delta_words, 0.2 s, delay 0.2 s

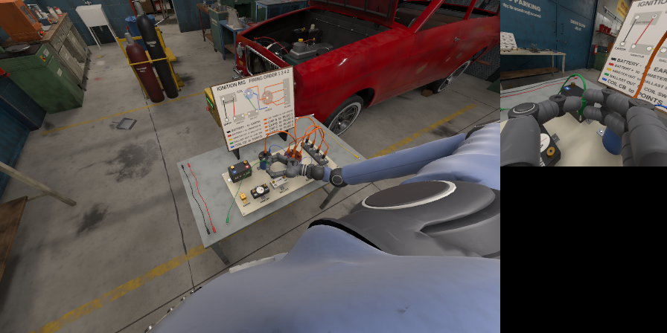R 90 713 569, -92 18 35, 34 -8 94, 1, tips 0 -14 159, 15 9 160, -15 11 161. Base. Camera 1722, 0 79 61, 100 0 0

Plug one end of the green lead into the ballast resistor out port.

R right 89 down 30 away 4 tipaway 1 cw 18 tipleft 9 close 1t500516490i500488493m500486492 B500500500
